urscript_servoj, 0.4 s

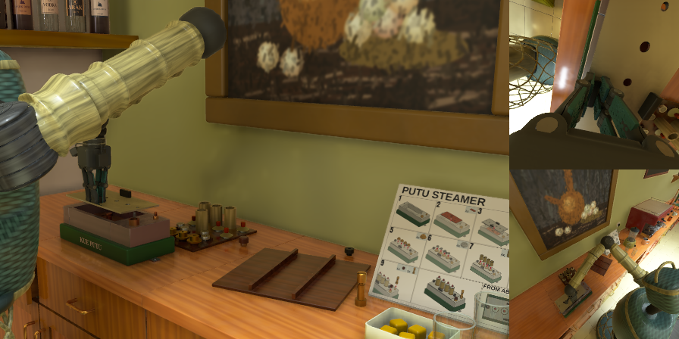R joints 115 -2 67 108 -70 -61 8, 505 256 153, -2 1 -100, 100 2 -2, 11. Torso joints 727. Base. Camera -324 -1175 536, 71 68 -19, 69 -72 1
servoj([2.0118, -0.0294, 1.1691, 1.8865, -1.2155, -1.0598, 0.1370])
rq_move(229)
set_torso([0.727])
set_base([0.000, 0.000, 0.0000])

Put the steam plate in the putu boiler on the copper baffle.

servoj([2.0127, -0.0356, 1.1669, 1.9145, -1.2516, -1.0505, 0.1824])
rq_move(255)
set_base([0.000, 0.000, 0.0002])
